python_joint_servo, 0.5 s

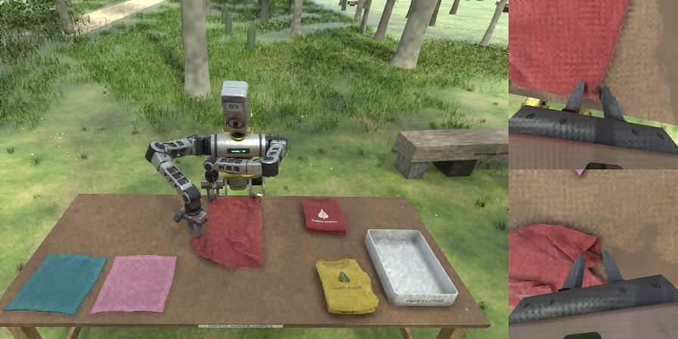R joints 114 34 -124 86 -68 73 75, 505 -203 789, 0 0 -100, -55 -84 0, 34. L joints 98 -13 -94 99 -83 84 109, 247 -134 779, 0 1 -100, -5 -100 -1, 32. Torso joints 226. Base. Camera 1556 -31 1803, -84 7 -54, 7 100 2
right.servo_j([1.997, 0.597, -2.167, 1.500, -1.181, 1.273, 1.317])
right.gripper.move(0.034)
left.servo_j([1.717, -0.224, -1.638, 1.735, -1.443, 1.463, 1.895])
left.gripper.move(0.032)
torso.move(0.226)
base.move(0.000, 0.000, 0.000)

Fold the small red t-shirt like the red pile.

right.servo_j([1.968, 0.595, -2.175, 1.501, -1.199, 1.243, 1.323])
left.servo_j([1.702, -0.225, -1.661, 1.739, -1.463, 1.442, 1.900])
